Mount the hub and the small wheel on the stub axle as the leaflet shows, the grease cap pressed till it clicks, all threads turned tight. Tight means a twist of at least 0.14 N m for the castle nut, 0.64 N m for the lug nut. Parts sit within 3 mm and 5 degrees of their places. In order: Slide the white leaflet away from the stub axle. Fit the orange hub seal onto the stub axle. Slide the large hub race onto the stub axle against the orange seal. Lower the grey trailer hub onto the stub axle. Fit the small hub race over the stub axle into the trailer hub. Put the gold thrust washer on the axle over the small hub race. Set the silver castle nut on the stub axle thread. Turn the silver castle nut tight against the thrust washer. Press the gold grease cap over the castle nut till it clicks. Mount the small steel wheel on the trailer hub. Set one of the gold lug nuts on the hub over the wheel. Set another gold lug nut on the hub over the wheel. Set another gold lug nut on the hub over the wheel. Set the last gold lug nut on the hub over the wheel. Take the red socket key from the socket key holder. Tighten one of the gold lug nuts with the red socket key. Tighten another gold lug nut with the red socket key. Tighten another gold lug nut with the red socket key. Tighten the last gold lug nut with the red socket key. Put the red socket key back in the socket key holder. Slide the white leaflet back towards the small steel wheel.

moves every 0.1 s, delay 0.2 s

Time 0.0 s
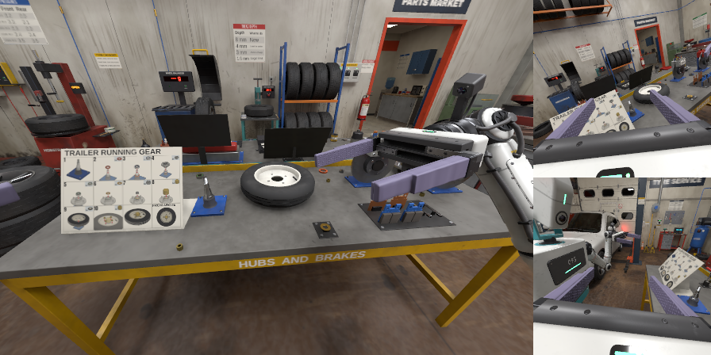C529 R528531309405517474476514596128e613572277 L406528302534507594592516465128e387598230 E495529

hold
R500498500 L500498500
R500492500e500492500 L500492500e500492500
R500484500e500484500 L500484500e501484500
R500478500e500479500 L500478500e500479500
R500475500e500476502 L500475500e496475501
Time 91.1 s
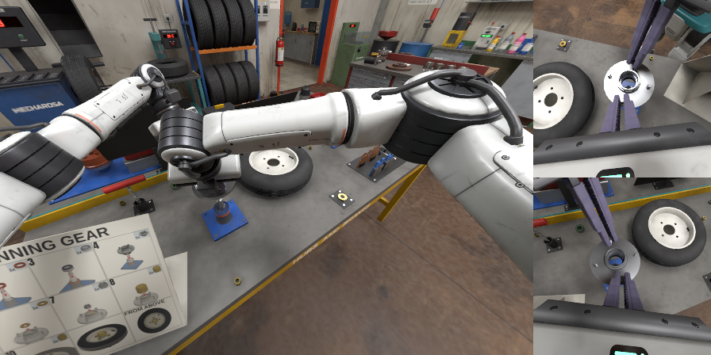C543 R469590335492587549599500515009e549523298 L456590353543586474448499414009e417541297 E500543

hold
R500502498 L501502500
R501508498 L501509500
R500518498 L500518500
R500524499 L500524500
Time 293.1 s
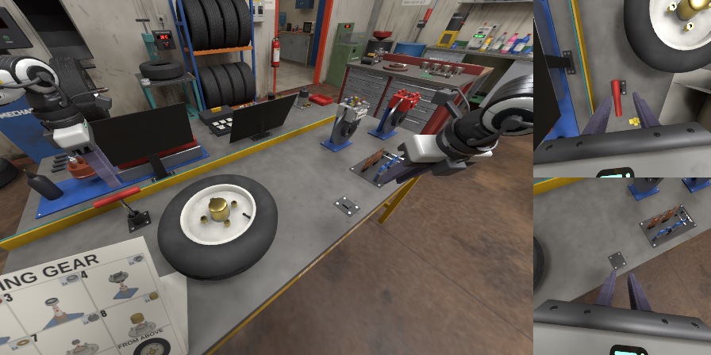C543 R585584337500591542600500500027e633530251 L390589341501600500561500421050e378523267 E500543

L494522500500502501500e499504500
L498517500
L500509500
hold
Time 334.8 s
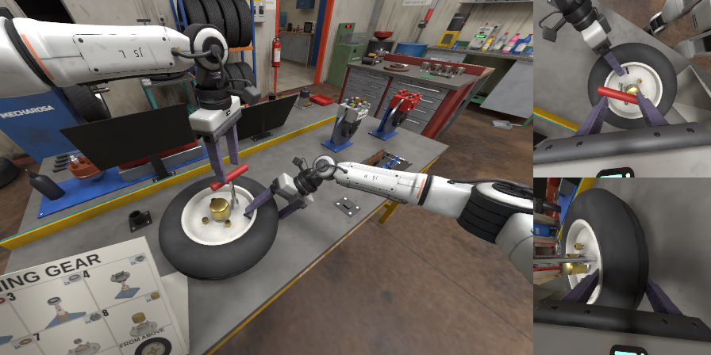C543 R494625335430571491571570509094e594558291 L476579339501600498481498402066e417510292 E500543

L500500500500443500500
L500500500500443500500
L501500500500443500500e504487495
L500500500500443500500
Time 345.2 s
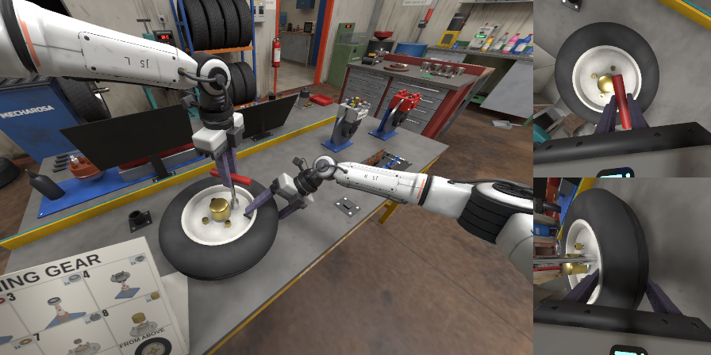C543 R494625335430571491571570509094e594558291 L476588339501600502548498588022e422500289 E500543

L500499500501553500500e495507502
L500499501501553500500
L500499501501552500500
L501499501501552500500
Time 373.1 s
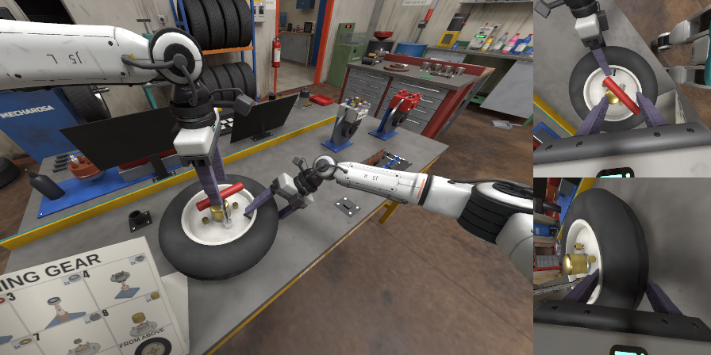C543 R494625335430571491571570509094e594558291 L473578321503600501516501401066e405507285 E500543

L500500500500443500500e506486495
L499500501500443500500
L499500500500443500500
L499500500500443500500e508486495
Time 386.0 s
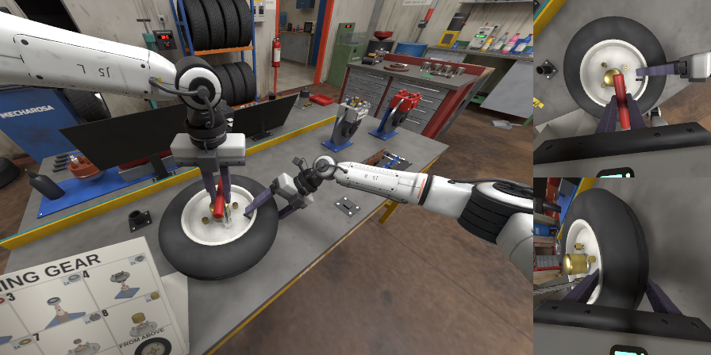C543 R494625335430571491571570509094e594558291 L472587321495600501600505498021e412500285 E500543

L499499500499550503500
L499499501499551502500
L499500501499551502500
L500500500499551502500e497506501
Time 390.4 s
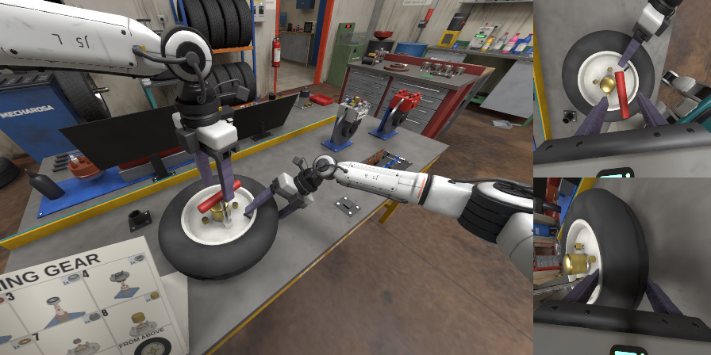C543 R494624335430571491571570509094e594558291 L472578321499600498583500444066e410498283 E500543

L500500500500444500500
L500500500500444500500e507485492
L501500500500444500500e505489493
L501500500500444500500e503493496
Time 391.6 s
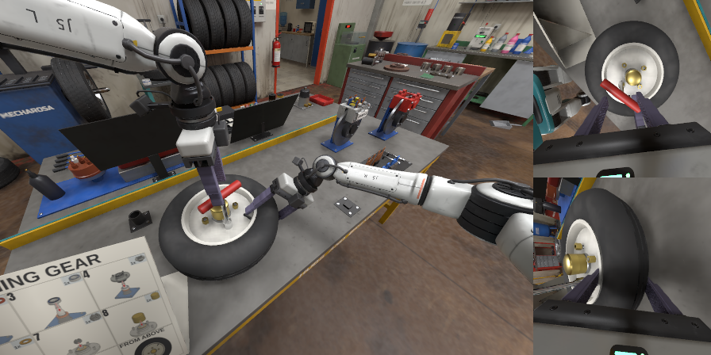C543 R494625335430571491571570509094e594558291 L473579321502600501484499599066e415487277 E500543

L500507500499501502500
L500516500498500503500
L500521501
L500520501500502500460
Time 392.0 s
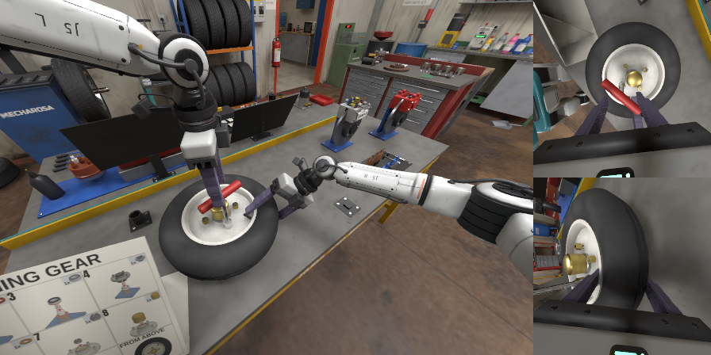C543 R494625335430571491571570509094e594558291 L473582321500600499484501599066e417488278 E500543

L499512499501512500460
L500503500501524500460
L500499500501537500500
L500499501501547501460
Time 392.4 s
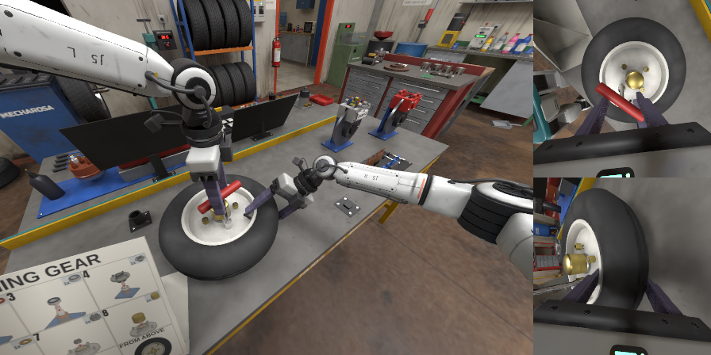C543 R494625335430571491571570509094e594558291 L473587321500600500503500600054e416491281 E500543

L500499501501551501490
L500499501501552500474
L500499500502552500500
L500498501502552501500
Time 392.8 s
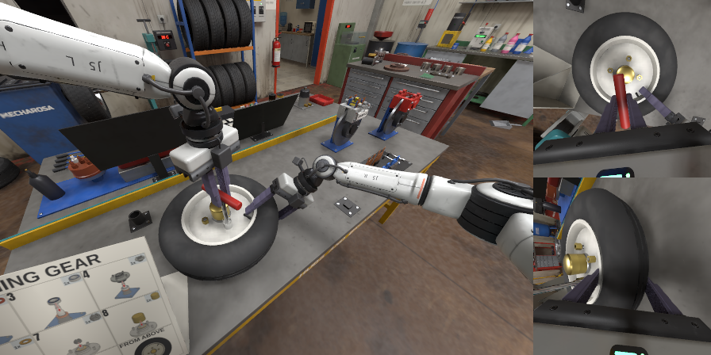C543 R494625335430571491571570509094e594558291 L472587322499600502563499578022e413495282 E500543

L501498500501553501500e493508501
L501498501501552500500
L500498501502552500500
L500499501502552500500
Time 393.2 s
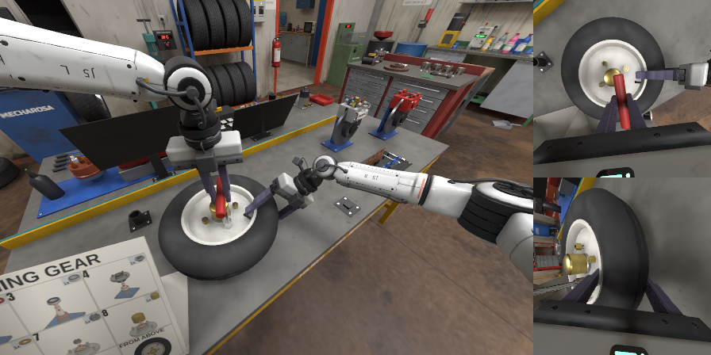C543 R494624335430571491571570509094e594558291 L473587322501600503600499509021e409500283 E500543

L501499501502552501500
L501499501503552501500e495508501
L500499501503552500500
L500499500502552500500
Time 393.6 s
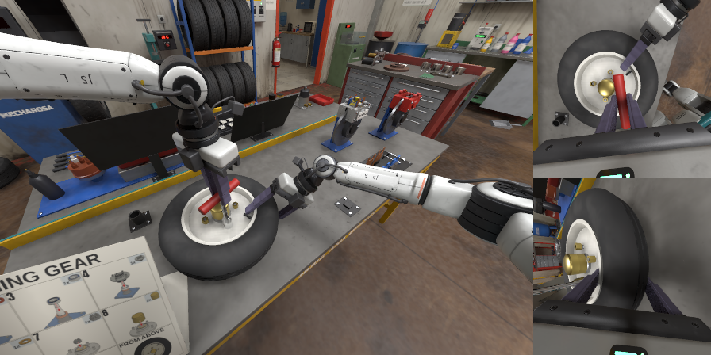C543 R494624335430571491571570509094e594558291 L473586322503600503569500428021e405506285 E500543

L500499501502553500500e496508502
L500500501502552500500
L501500500502552501500
L501500500503552501500
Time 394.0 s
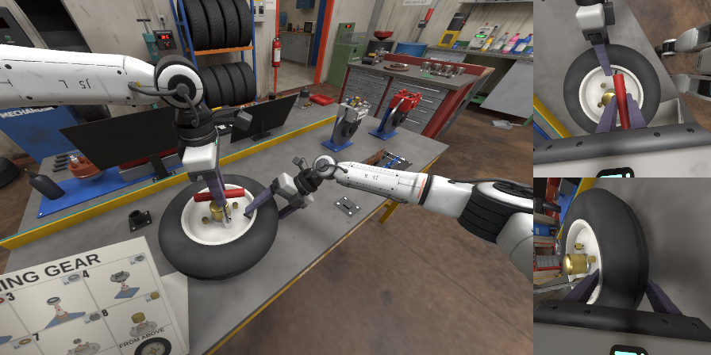C543 R494625335430571491571570509094e594558291 L473586322506600501497501400021e403511286 E500543

L500500501502552500500e499507502
L500499501502552500500
L500499500502553500500
L500500500503553500500
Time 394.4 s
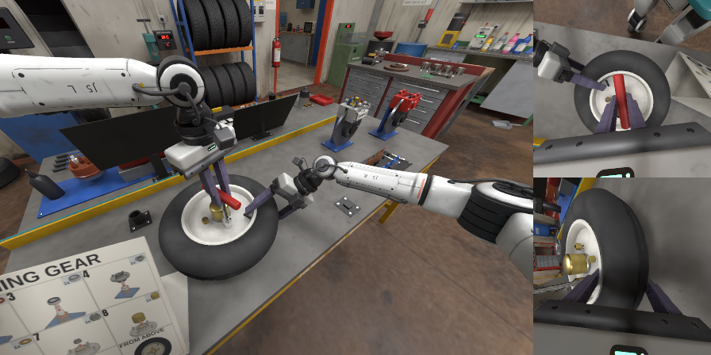C543 R494625335430571491571570509094e594558291 L473586321505600499426503433021e403515287 E500543

L500500500503552500500e501504502
L499500501502552501500
L499500501502552501500
L499499501503550501500
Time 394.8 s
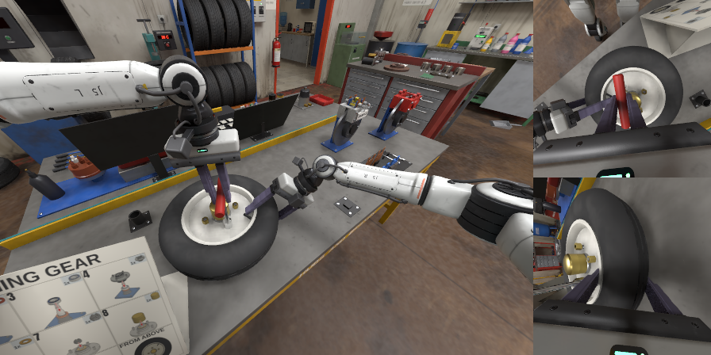C543 R494625335430571491571570509094e594558291 L473587321504600497400504506021e404518289 E500543

L500499501503540500500
L500499502502527500540e501499500
L500499502502515500540
L500499501502506500540
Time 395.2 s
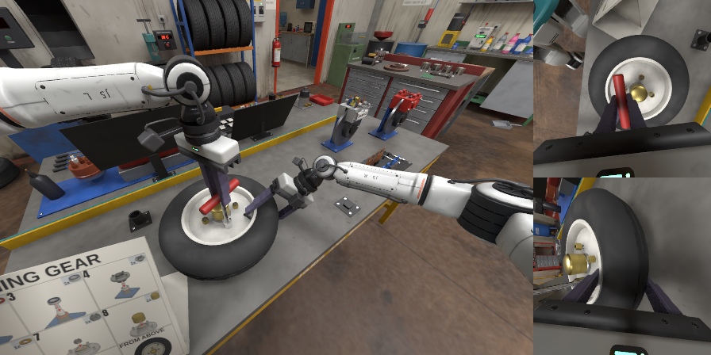C543 R494625335430571491571570509094e594558291 L473586321502600497419503559021e404520290 E500543

L500500500501501500540
L500501500500500500520
hold
hold
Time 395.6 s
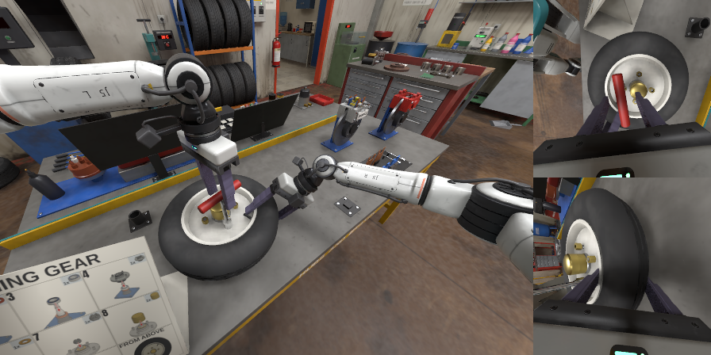C543 R494625335430571491571570509094e594558291 L473586321501600498425503566061e404520289 E500543

L500500499
hold
hold
L500484500500487500500
L500471500500471500500
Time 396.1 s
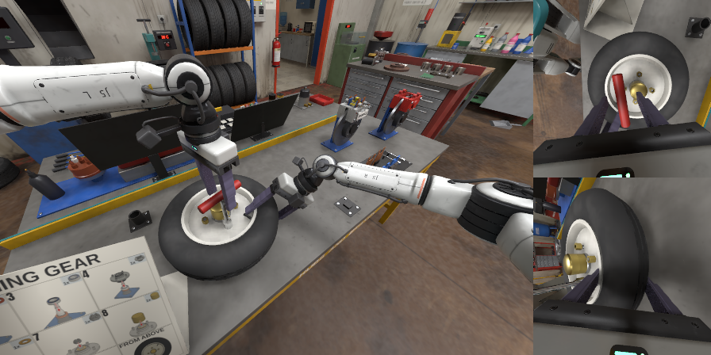C543 R494625335430571491571570509094e594558291 L473586321501600498425503566067e404520289 E500543

L500479500500458500500
L500494500500449500500e500488496
L500500501500445500500e500489496
L500500501500444500500
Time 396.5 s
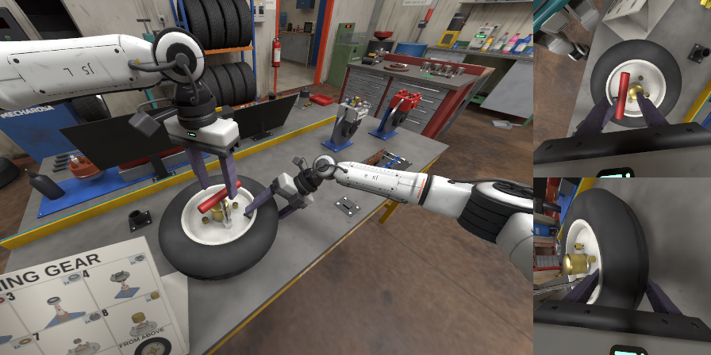C543 R494625335430571491571570509094e594558291 L473578321502600499406503533067e404515288 E500543

L500500500500444500500
L500500500500443500500e502488496
L500500500500443500500
L500500500500444500500
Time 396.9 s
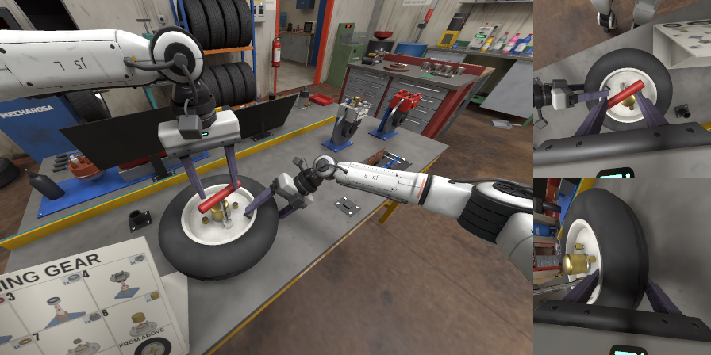C543 R494625335430571491571570509094e594558291 L472578321502600501419502441067e405509286 E500543

L500500500500444500500e504489497
L500499500500444499500
L500500500500444499500
L500500500500444500500e506487496
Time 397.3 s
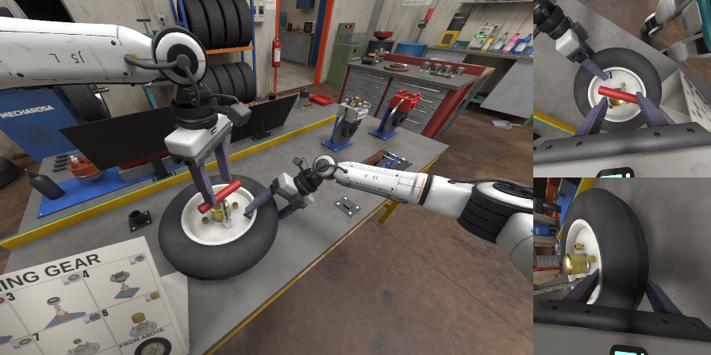C543 R494625335430571491571570509094e594558291 L473578321500600502481502402067e406506285 E500543

L499500500500444500500
L500500500500444500500
L499500500500444500500e508487496
L500500500500444500500
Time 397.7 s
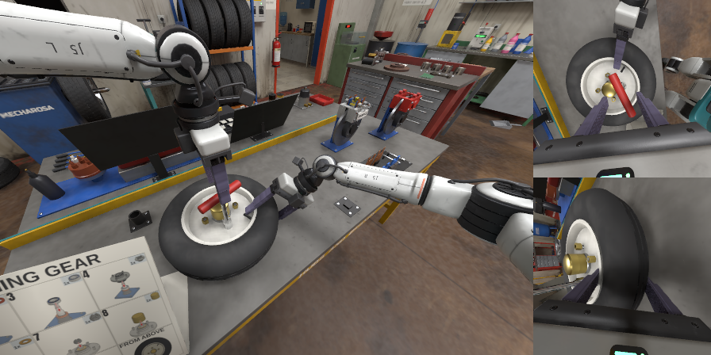C543 R494625335430571491571570509094e594558291 L472578322499600502562502422067e408501283 E500543

L500500499500444500500
L500500500500444500500e509487494
L500499500500444500500
L500499500500444500500
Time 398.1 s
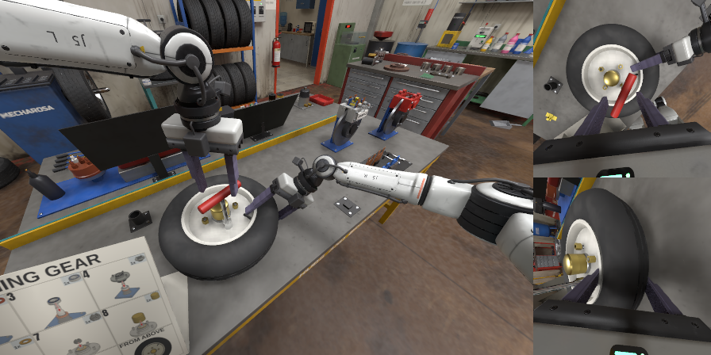C543 R494625335430571491571570509094e594558291 L472578321498600500600502506067e413494281 E500543

L500500500500444500500
L501500500500444500500e506493497
L501500499500444500500
L500500499500446500500
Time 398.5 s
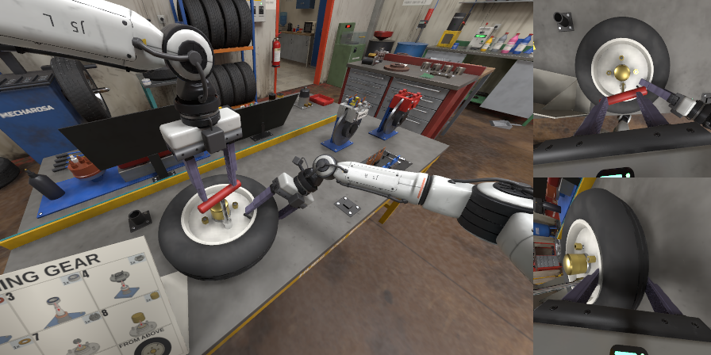C543 R494624335430571491571570509094e594558291 L472578321499600498560502580067e416489279 E500543

L500500500500456500500
L500500500500469500500
L500500500500483500500
hold
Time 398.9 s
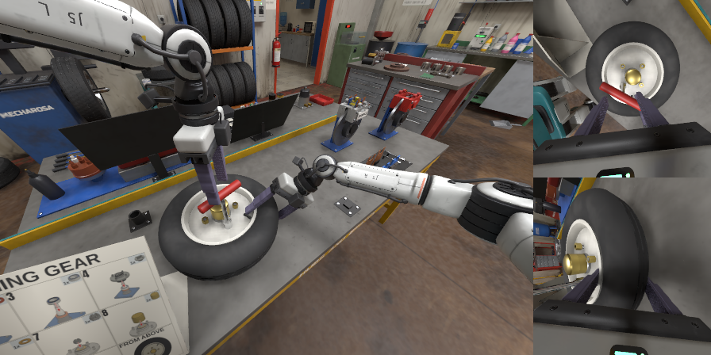C543 R494624335430571491571570509094e594558291 L472578321500600498492502600067e419485276 E500543

hold
L500509501
L500517501501501501500
L500522501
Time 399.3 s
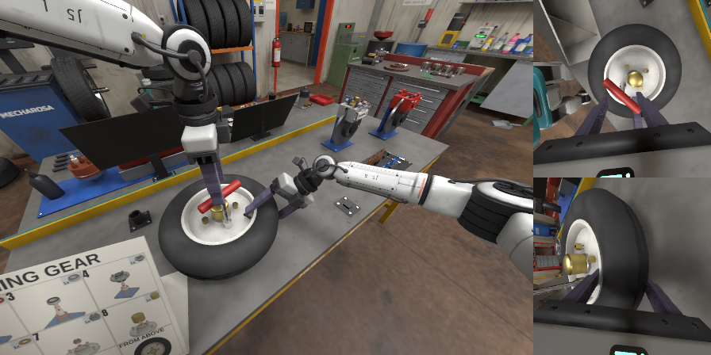C543 R494624335430571491571570509094e594558291 L473578321500600498482502598067e419485276 E500543

L500521500501502500460
L499513500501511499460
L500503500501524499460
L501499500500538499460e483518508
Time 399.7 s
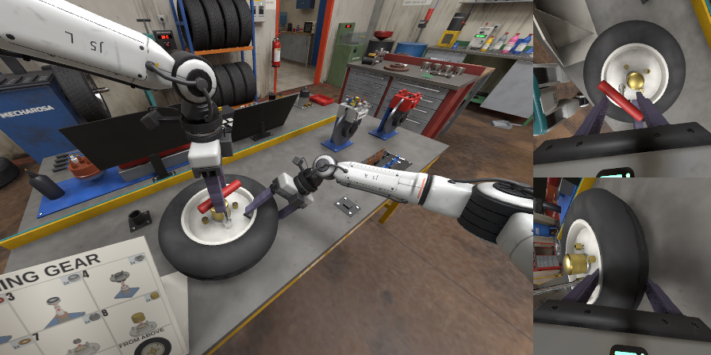C543 R494624335430571491571570509094e594558291 L472587321500600499486501599065e419488279 E500543

L500499500500548499467
L499499501500552499500
L500499500500554499500
L501498500501554499500
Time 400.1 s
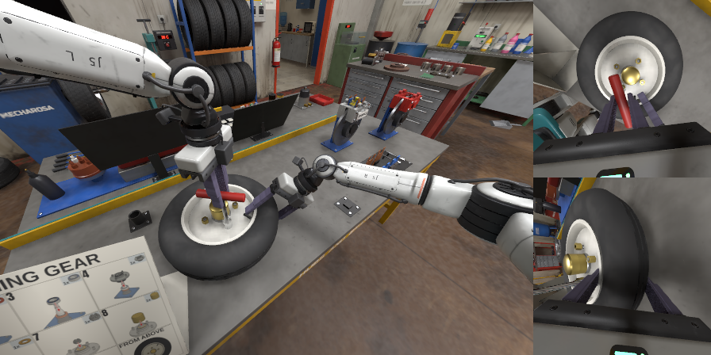C543 R494624335430571491571570509094e594558291 L473587321501600499536500593022e414494281 E500543

L501498500501554499500
L501497500500554499500
L500498500500553498500
L500499500500553498500
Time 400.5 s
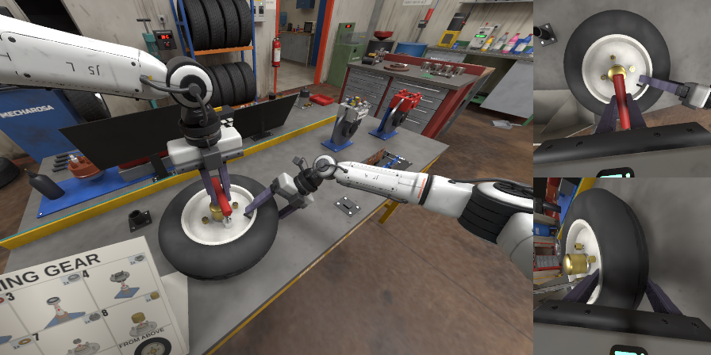C543 R494624335430571491571570509094e594558291 L473587321501600499593500536021e410500284 E500543

L501499500500554498500e496510503
L501499500500554498500
L501499499500554498500
L501499499500554498500
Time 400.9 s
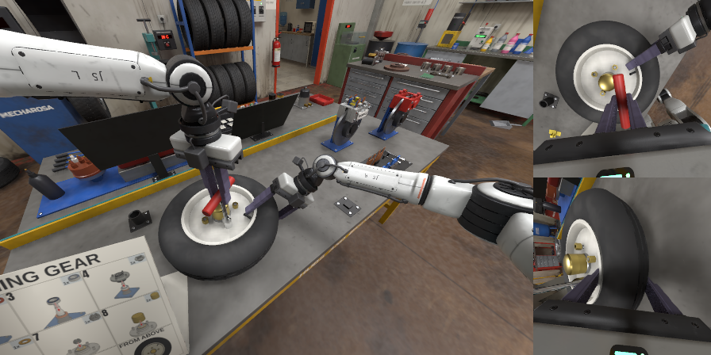C543 R494624335430571491571570509094e594558291 L472586321501600498585498448021e407507286 E500543

L501499499499554498500e498508503
L501499499499554498500
L501499499499553498500
L501500499500553498500
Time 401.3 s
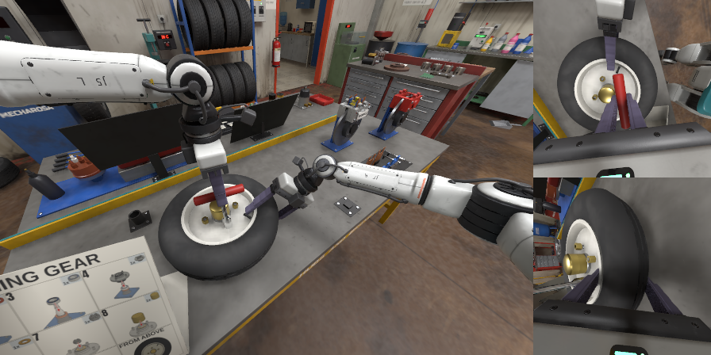C543 R494625335430571491571570509094e594558291 L472587321500600497519497402021e406511288 E500543

L500500499500554498500e499507502
L501500500499554498500
L501500500499552499500
L501500499499541499500
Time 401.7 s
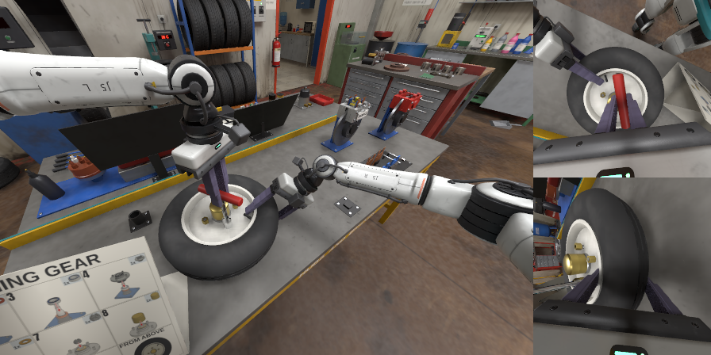C543 R494625335430571491571570509094e594558291 L472587321499600498450497413021e406514289 E500543

L501499499499527499500
L500499499499514499500
hold
hold
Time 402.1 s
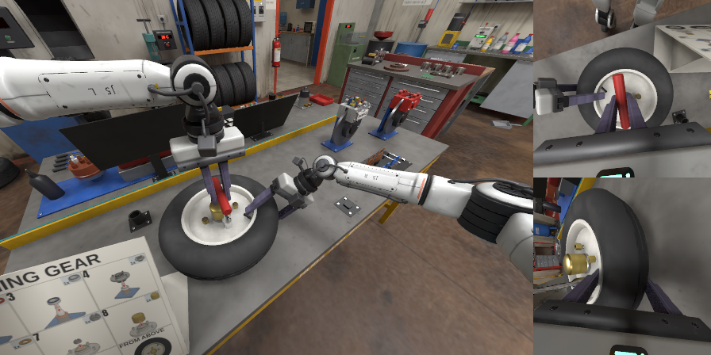C543 R494625335430571491571570509094e594558291 L472587321498600498409497458021e406517290 E500543

L500499499499501499500
hold
L501499499499502499500
L501499499499510499500
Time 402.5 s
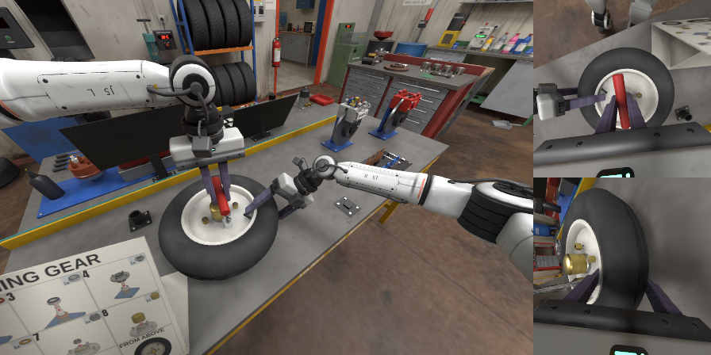C543 R494625335430571491571570509094e594558291 L472587321498600498408498461021e406517290 E500543

L501499500499519499500
L500499500499522499500e500500500
L500500500499522499500
L500500500499515499500
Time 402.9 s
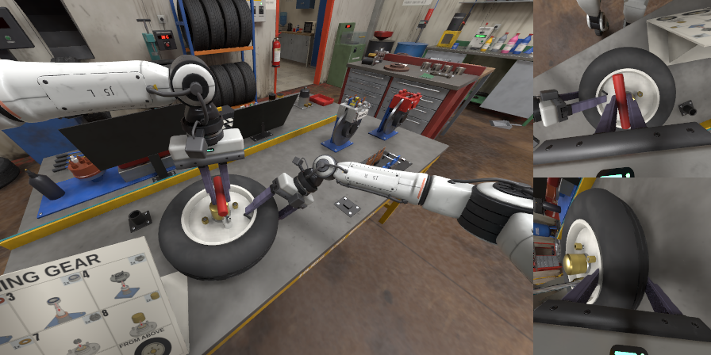C543 R494625335430571491571570508094e594558291 L472587321498600498403498477021e406518290 E500543

hold
hold
L500500500500495500500
L500500500500488500500
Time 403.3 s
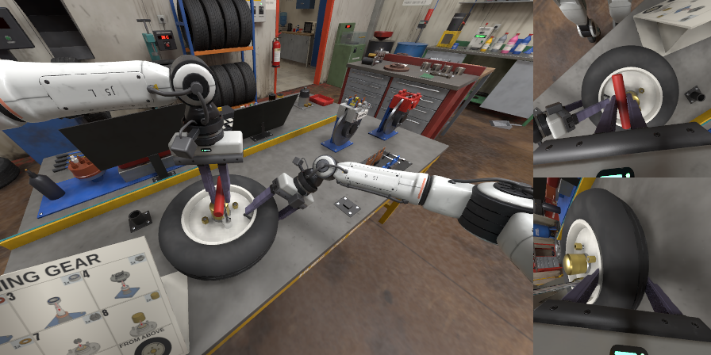C543 R494625335430571491571570508094e594558291 L472587321498600498400498491022e406518290 E500543

L500500500500490500500
L500499500500495500500
hold
hold
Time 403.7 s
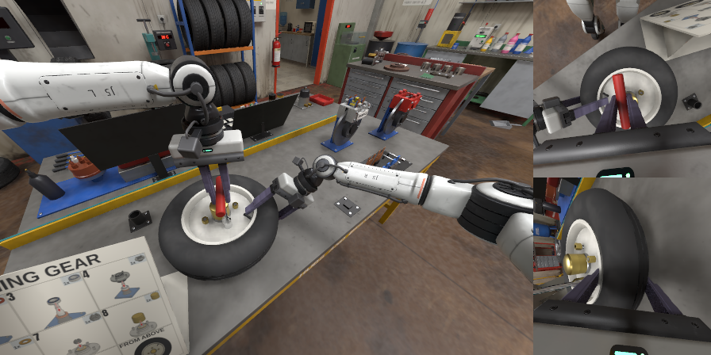C543 R494625335430571491571570508094e594558291 L472587321499600497402498480021e406518290 E500543

L500494500
L500486500500501500500
L500475500500504500500
L499467501500507500500
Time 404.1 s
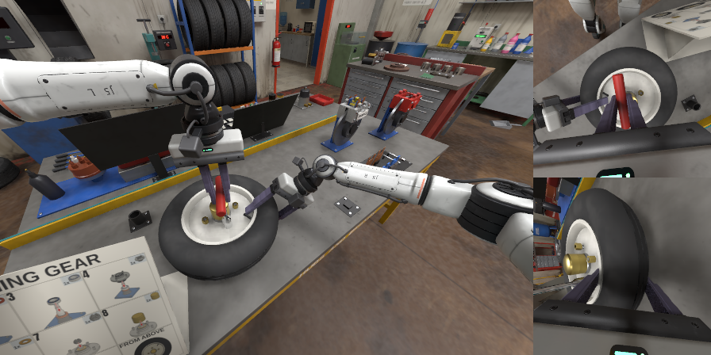C543 R494625335430571491571570508094e594558291 L472586321499600497402498478021e406517290 E500543

L494468508500511500500
L489475516500515500500
L482486526500517500500
L476495533500517500500e501502501
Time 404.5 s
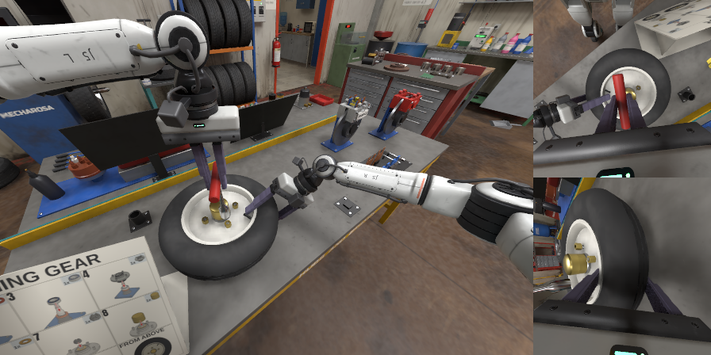C543 R494625335430571491571570508094e594558291 L471573323499600498401498489021e406513289 E500543

L475501535500517501500e502503502
L478504531501515501500
L486512520501510500500
L493520510
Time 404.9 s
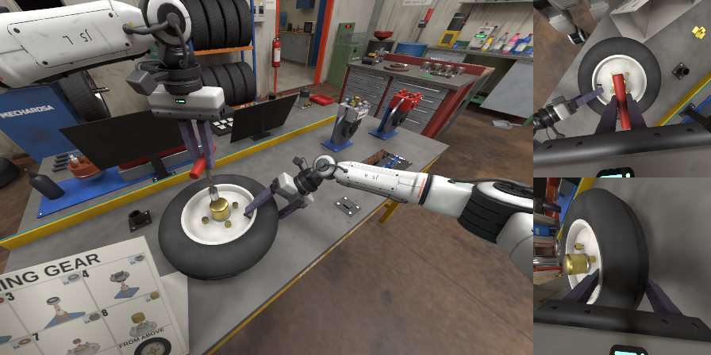C543 R494624335430571491571570509094e594558291 L462570336498600497401499515021e407514289 E500543

L497519504
L500514500500501501500
L500507499
L501502500500500500500
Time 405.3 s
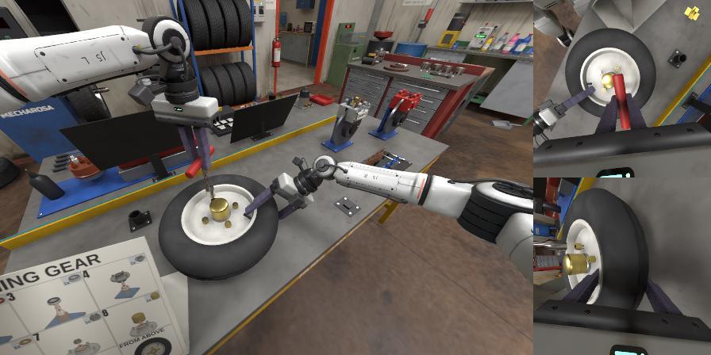C543 R494625335430571491571570509094e594558291 L458577342498600498403499524021e406518290 E500543

hold
L500499500
hold
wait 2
L501503500
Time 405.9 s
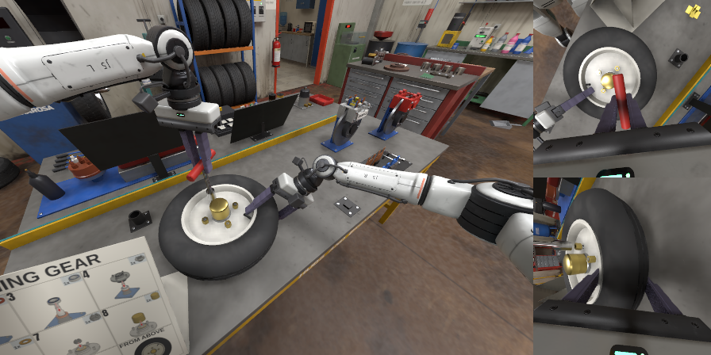C543 R494625335430571491571570509094e594558291 L458579342498600498403498524021e406519290 E500543

L501507500
L500509500
L500508500
L500505500
hold
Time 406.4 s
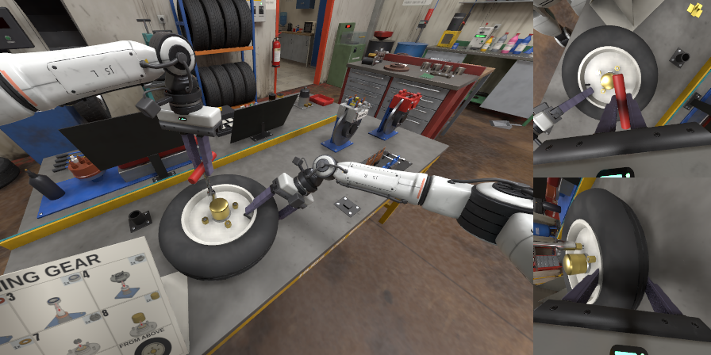C543 R494625335430571491571570509094e594558291 L458582342498600498403498524021e406520291 E500543

hold
hold
L500503500
L500506500
L500507500
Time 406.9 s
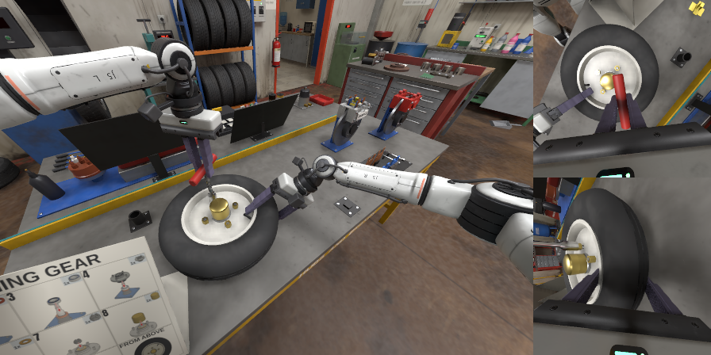C543 R494625335430571491571570509094e594558291 L458583342498600498403498524021e406521291 E500543

L500506500500503500500
L500504500500520500500
L500502500499535499540
L500500500499527499540
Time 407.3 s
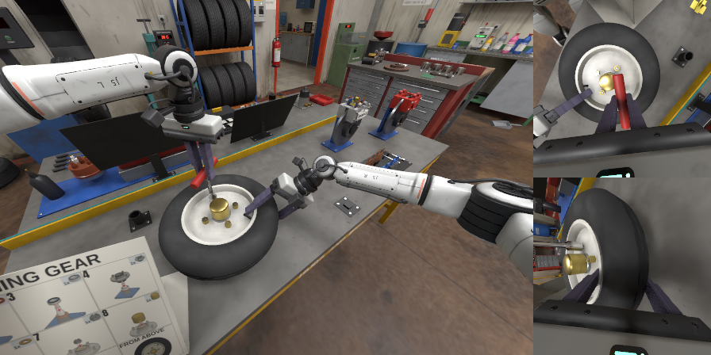C543 R494625335430571491571570509094e594558291 L458586342498600498403498526021e406522291 E500543

L500500499500511500540
L500500499500503500540
L500500500500500500533
hold
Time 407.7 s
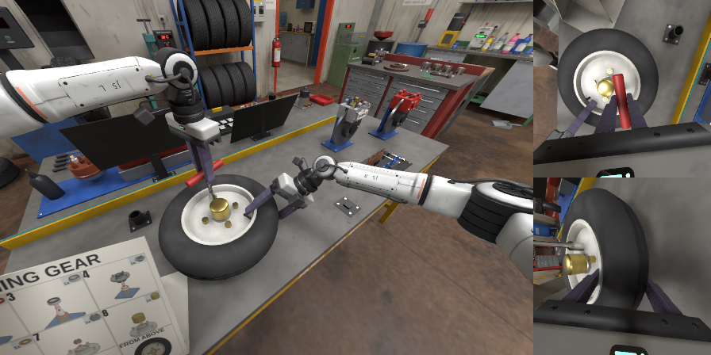C543 R494625335430571491571570509094e594558291 L458587342498600498419499558034e405523291 E500543

hold
hold
hold
hold
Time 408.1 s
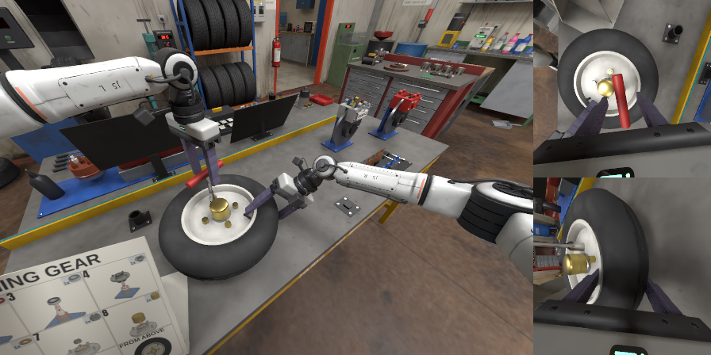C543 R494625335430571491571570509094e594558291 L458587342498600498419499559067e405523291 E500543

L500484500500486500500e502488498
L499470500500471500500
L500477499500458500500
L500493499500448500500
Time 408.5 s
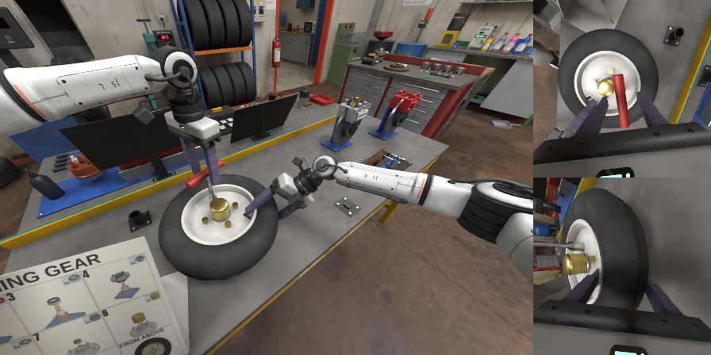C543 R494625335430571491571570509094e594558291 L458584342498600498414499551067e406521291 E500543

L500500500500444500500
L501500500500443499500
L500500500500443499500e498493497
L500500500500443500500
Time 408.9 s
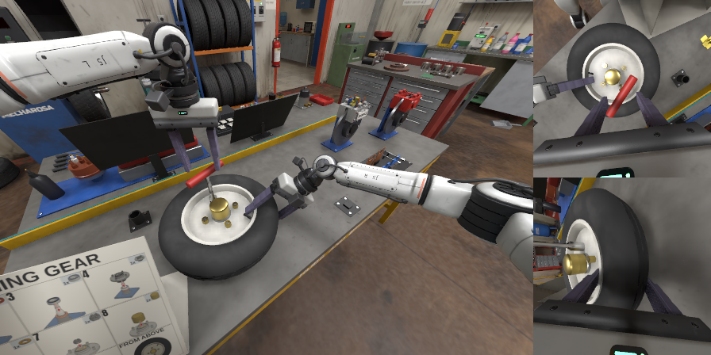C543 R494624335430571491571570509094e594558291 L458578342500600497405499470067e405517289 E500543

L501500500500443500500
L501500501500443500500
L500500501500443500500
L500500500500443499500e498491496
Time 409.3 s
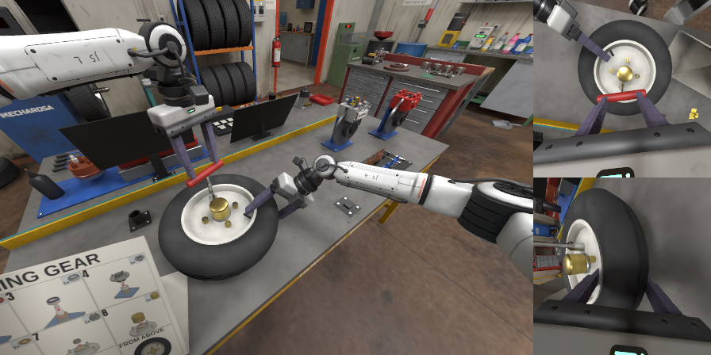C543 R494624335430571491571570509094e594558291 L458578342502600498452500412067e405515288 E500543

L500500500500443499500
L500500500500443500500
L500500501500443500500
L500500501500443500500
